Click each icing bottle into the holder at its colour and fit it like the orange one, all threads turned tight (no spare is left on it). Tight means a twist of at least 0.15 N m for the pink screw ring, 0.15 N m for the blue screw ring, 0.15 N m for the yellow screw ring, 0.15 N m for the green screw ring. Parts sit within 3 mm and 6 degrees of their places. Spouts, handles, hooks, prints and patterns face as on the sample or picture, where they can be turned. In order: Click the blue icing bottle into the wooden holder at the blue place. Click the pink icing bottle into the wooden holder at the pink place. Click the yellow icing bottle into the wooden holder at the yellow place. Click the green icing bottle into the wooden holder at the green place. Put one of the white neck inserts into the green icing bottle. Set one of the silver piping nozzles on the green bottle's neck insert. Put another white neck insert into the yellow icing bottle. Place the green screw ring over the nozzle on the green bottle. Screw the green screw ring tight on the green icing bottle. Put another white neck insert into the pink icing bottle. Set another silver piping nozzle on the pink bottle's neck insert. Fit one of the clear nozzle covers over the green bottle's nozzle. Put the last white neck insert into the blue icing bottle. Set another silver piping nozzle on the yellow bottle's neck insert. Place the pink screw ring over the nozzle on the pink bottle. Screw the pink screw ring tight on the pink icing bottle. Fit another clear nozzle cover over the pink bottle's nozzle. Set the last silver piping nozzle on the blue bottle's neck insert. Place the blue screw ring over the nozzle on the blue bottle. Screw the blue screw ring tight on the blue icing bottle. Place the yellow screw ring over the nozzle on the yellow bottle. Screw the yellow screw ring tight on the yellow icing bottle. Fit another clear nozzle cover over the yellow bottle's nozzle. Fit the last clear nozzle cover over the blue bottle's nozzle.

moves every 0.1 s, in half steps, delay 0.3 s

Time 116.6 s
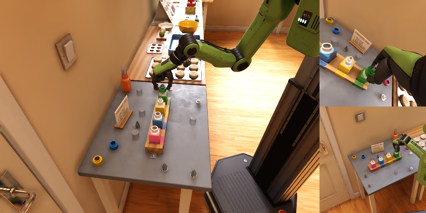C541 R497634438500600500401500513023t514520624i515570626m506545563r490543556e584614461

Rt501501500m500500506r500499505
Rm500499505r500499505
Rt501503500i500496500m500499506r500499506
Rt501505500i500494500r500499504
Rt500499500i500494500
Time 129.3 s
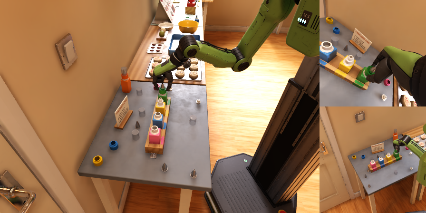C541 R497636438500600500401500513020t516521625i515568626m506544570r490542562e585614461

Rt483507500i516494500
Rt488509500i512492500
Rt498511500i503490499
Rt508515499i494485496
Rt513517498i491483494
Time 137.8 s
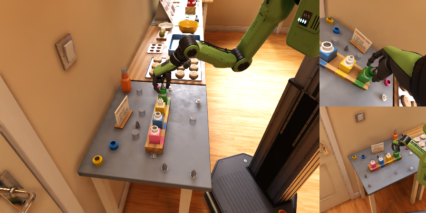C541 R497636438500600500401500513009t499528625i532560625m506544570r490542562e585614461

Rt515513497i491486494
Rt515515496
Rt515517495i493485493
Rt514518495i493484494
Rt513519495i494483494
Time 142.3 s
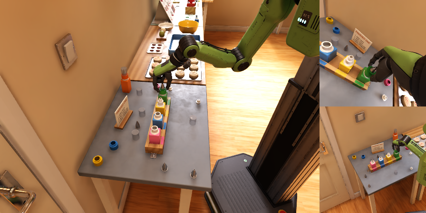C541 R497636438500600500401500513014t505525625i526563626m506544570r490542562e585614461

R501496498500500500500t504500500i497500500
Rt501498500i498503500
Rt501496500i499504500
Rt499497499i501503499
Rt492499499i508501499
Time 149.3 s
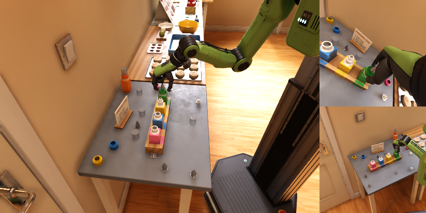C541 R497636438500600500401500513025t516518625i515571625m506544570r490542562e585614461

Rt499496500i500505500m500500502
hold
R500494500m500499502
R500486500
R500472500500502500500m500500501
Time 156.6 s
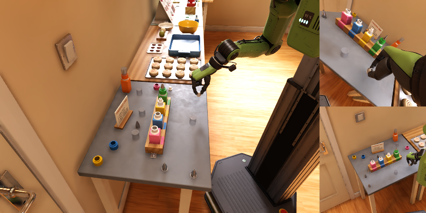C541 R539644437500600500400500493002t516535625i517559626m507545562r490543556e621606482

B500500568
B500500561
B500500551
B500500538
B500500522
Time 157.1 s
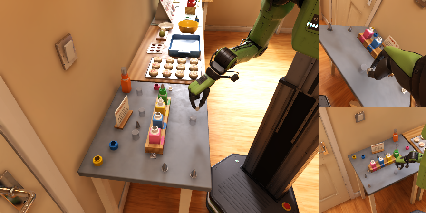C541 R534644414500600500405500470002t517535625i516559626m507545562r490543556e606606477

R501500503
hold
hold
hold
hold
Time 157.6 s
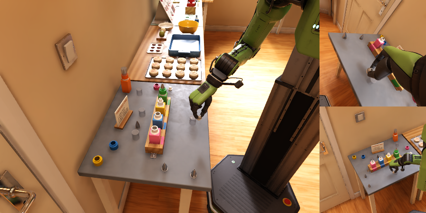C541 R534644402500600500409500459002t517535625i516559626m507545562r490543556e597606474

R493496497
R484492492499502502500t501514495
R468486483499506502500
R454480476499508502500
R436474467501512503500
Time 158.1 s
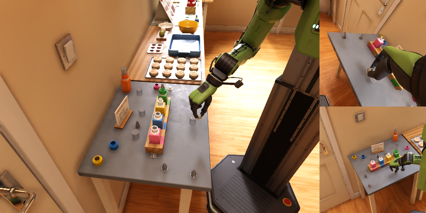C541 R533643402499600500409499459002t517535625i516559626m507545562r490543556e596606473

R423468461501514503500
R414464457501514503500
R412462457499514502500
R414464458500514500500
R415466459501512498500
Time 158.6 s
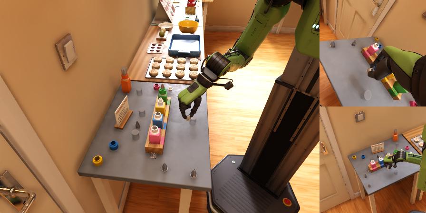C541 R517637394498600500405498469002t516535624i516559626m507545562r490543556e581613457

R419472461501510498500
R428482465499508497500
R450500476
R472514489
R488516497500500500500
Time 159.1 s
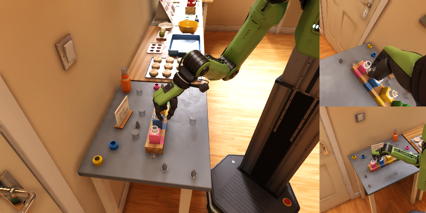C541 R495628382499600500402499479002t516535624i516559626m507545562r490543556e561612437

R498510499
hold
hold
hold
hold
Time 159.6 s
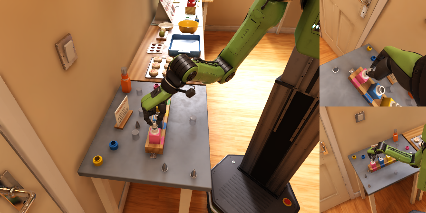C541 R489631380500600500402500480002t516535624i516559626m507545562r490543556e560612434

hold
R499502502
R497506501
R499508502
R499508502
R500510500
R500510500500498500500
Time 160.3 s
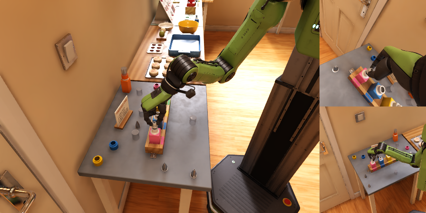C541 R489632380500600500402500480002t516535624i516559626m507545562r490543556e560612435

R500510500
R500508500
R502506501
hold
R500502500
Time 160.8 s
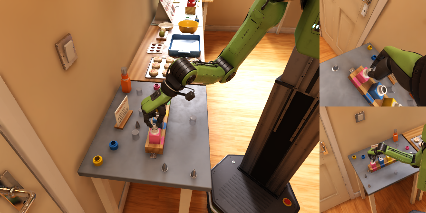C541 R489634380500600500402500479002t516535624i516559625m507545562r490543556e561612436

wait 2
R500500500t501507498i501492498
Rt500501500i500499500
Rt500498500i500501500
R500498500t500498500i500503500
R500490500t500497500i499504500
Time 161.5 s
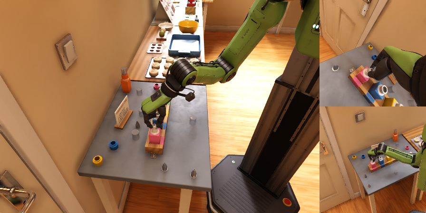C541 R489635380500600500402500479003t516534624i516559626m507545562r490543556e561612436

R501482498t500493500i499508500m500500502r500499502
R503478488500498500500t500486500i500513500m500497504r500498506
R508480475500492500500i500511500m500500505r500497507
R514500453500482500500m500500506r500498506
R520524436500472500500t499498500m500500506r500499504
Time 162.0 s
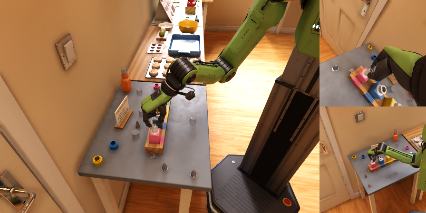C541 R489632380500600500402500479013t516527625i515567626m507545564r490543557e560612435

R525542425500468500500m500500505
R527550422500466500500m500500504
R524554427500468500500
R521552437499474502500
R514548458499482502500
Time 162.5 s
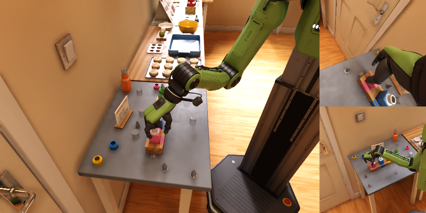C541 R493635367501600500408501461027t515518625i515575626m507544572r490540565e564614425

R509540478
R504526491500496500500
R504512497
R501504498
hold
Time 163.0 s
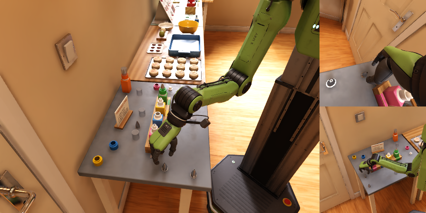C541 R497649353500600500418500443027t515518625i515576626m507544574r490540565e570615416

hold
hold
hold
R500510500t500506500i499493500
R500522500
R500532500t500506500i500493500
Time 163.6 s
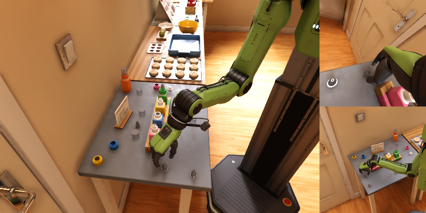C541 R498650353500600500418500442027t515518625i515576626m507544574r490540565e571615416

R498536499t500505500i500492500
R498534499t500505500i501492500
R500526500t500506499i501492499
R500516500t500506499i501492499
R500508500t500505500
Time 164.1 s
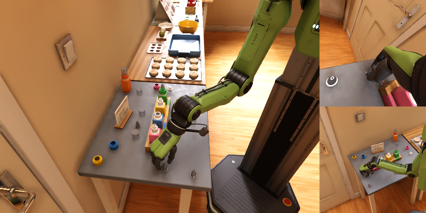C541 R497658353500600500418500442012t515527625i515563626m507544574r490540565e571615416

Rt500503499i500496499
Rt501508498i501492497m500500497r500501498
R500502500500500500500t501514496i502487495r500500497
R500502500t501514496i502487495m500500497r500500497
Rt501515495i502486495m500500497r500500497
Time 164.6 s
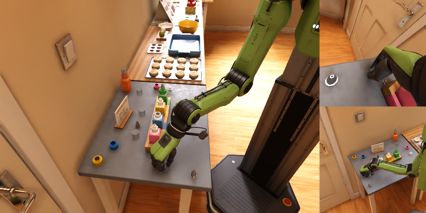C541 R497660353500600500418500442007t515530624i516559626m507544574r490540565e571615416

Rm500500497r500500497
Rm500500497r500500497
hold
Rt502514496m500500497r500501497
hold
